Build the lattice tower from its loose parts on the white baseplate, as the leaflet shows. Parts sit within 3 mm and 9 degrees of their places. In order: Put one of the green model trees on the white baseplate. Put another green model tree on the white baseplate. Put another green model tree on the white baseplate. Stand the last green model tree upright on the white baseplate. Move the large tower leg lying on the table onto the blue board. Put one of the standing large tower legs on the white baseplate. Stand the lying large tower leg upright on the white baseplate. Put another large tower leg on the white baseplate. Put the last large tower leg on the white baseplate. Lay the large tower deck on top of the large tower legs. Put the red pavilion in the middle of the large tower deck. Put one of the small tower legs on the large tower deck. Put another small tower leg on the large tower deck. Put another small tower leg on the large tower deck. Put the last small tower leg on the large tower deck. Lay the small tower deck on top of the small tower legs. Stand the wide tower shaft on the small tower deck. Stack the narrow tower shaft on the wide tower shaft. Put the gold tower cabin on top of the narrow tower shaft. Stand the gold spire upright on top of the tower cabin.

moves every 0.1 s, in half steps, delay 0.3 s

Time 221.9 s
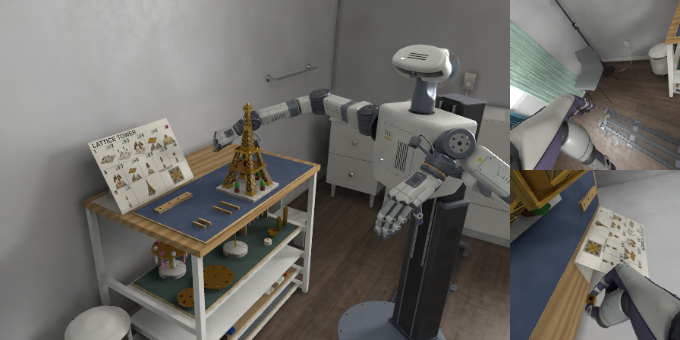C523 R460668709454571554424500435004t515533624i516560625m507545564r490541557l479541552e577610710 L587623464500600500593500536096t515512623i521394624m504394625r487393622l472396602e675618446

R582512530500532500500t502515495i502485494e557500517
R582510528500532500500t502516495i503484494e557500513
R582510528500532500500e551492509
R582520528500530498500e547492508
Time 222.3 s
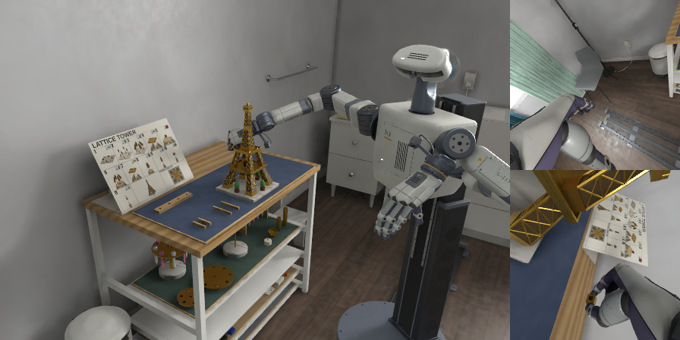C523 R477669716467571562412500452004t515534624i516560625m507545563r490542556l478541551e589607714 L587623464500600500593500536096t515512623i521394624m504394625r487393622l472396602e675618446

R576528527500530500500
R566546524500532500500t501514496i501486495
R550564519500530500500t502515495i502485494
R529568511500526498500t502513495i502487495
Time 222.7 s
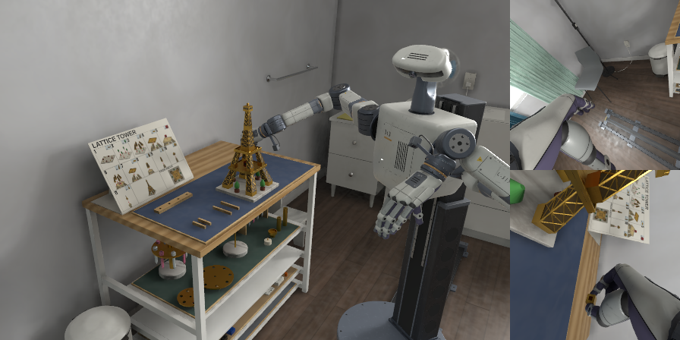C523 R491671721478571567405500470003t515534624i517559625m507545563r490542556l478541551e600606716 L587623465500600500593500536096t515512623i521394624m504394625r487393622l472396602e675618446

R514562505500522498500t502512496i502488496
R504540502500514500500t502513496i501487496
R502518500500508500500t501509497i500491497r500501499l500501499
Rt501506499i500493498
